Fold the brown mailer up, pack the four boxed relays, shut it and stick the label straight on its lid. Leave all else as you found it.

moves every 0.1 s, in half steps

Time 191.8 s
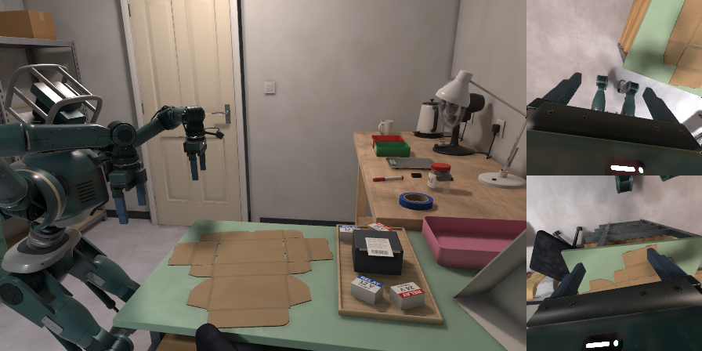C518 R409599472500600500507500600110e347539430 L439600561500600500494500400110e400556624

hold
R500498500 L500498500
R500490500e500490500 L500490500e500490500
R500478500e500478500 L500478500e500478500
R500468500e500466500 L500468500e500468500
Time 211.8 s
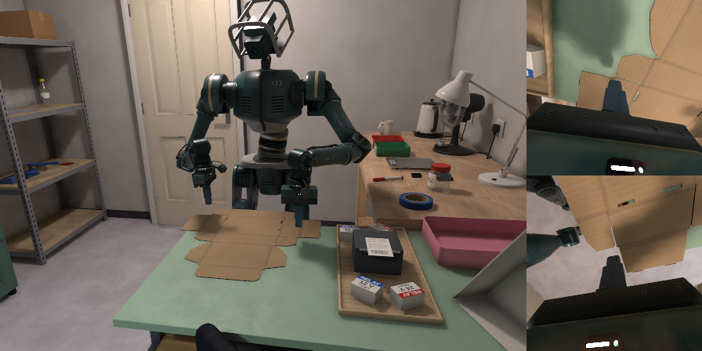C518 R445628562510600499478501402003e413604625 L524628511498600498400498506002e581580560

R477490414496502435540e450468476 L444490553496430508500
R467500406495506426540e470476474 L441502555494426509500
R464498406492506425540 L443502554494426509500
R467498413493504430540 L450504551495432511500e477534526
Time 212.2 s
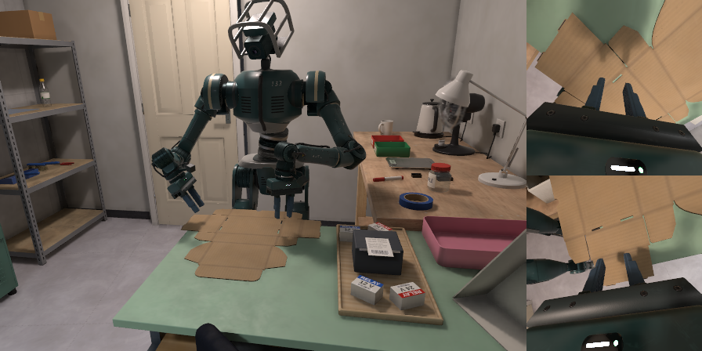C518 R439627543557582496478510403039e407599619 L512627522494599491411491455038e577588566

R470500421494504439540 L454504546495438511500
R477500438494504453540 L455504543496438508500
R488500469496502476540 L449504550496432508500
R497502495498500494540 L445502555494428509500
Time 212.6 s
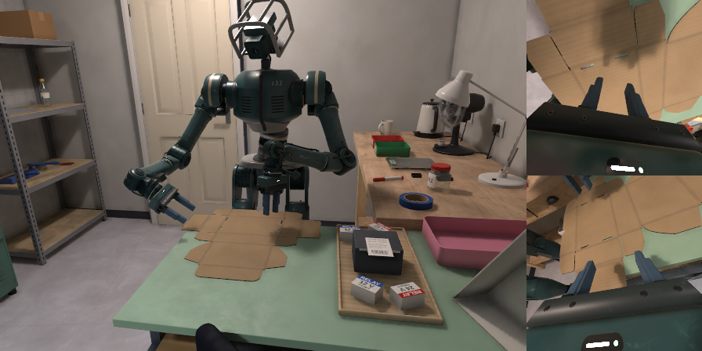C518 R435626530581558492481514403075e409594607 L502628532493599484443483420040e570595572

R499502503500500500535 L445502557494426509500
L456502545496438508500
L477502523498468504500
L496502505498490501500e497502499
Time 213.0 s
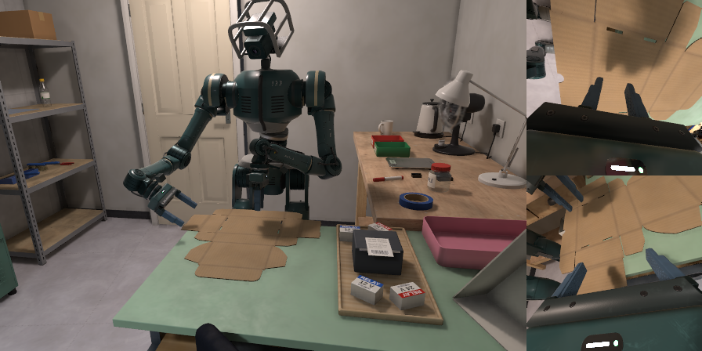C518 R435627531581558492481514403110e409595608 L493628542496598478481478404040e559602579

L502500499
hold
R500500500
hold
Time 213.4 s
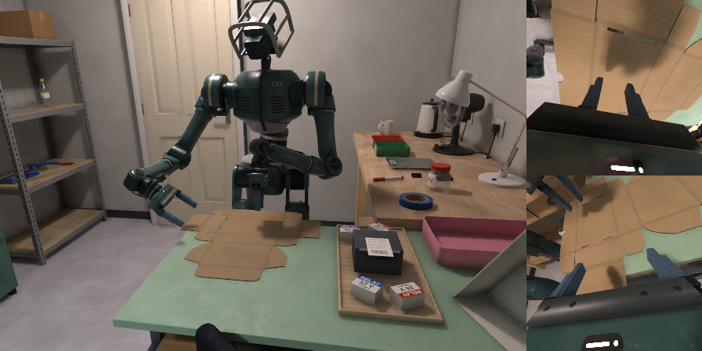C518 R435627531581558492481514403110e409595608 L493628542496597478482477404040e560602579

R502504499 L500504500
R511532498 L497532499
R519562496501500502500 L497562499
R515552497 L500560500
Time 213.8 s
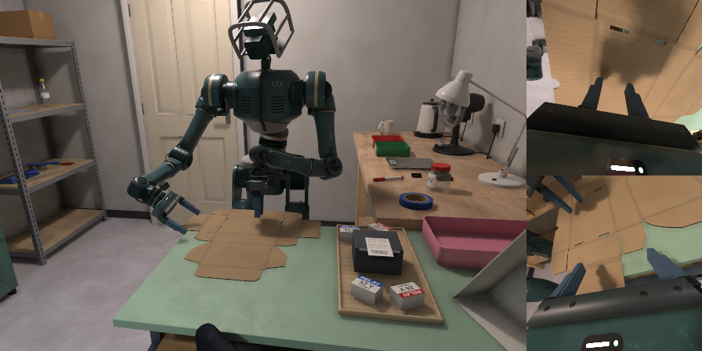C518 R437635530581558493481515403110e411596607 L492636542496598478481478404040e561603581

R506520498 L500540500
L500528500
R504500499 L500526500
R527502493 L500520500
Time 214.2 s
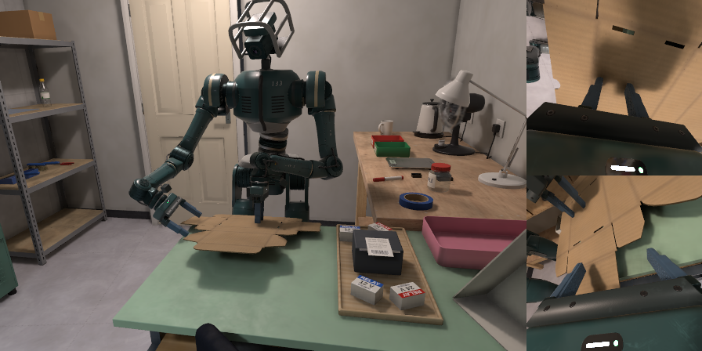C518 R438636530581558492481514403110e412596606 L492640541496597477481477405040e561604583

R557502488
R574502483
R574502483
R574502483
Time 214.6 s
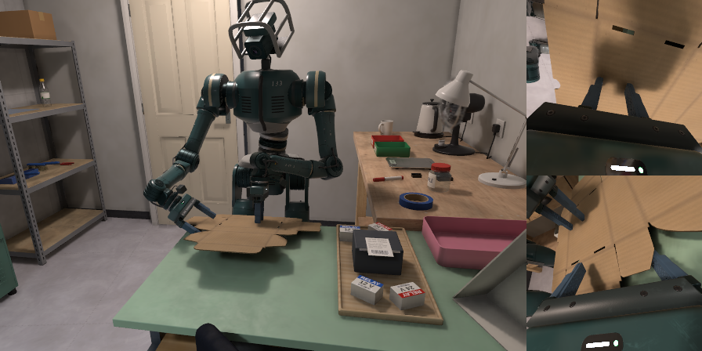C518 R453636527581559492480514403110e418598605 L493640542496597477482477404040e561604583

R577504486499498498496 L498520501503502501500
R555508491494498499500 L497520499509502499500
R521514495488498501493 L497520499516502499500
R499518496484500501500 L499518498518502498500
